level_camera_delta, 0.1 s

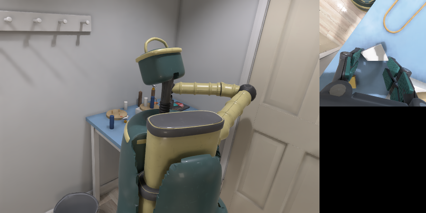R 101 694 1402, 0 100 1, -92 -1 39, 65. Base. Camera 736, 4 39 92, 100 -9 0

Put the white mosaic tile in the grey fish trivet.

R506485522500529500490 B500500500
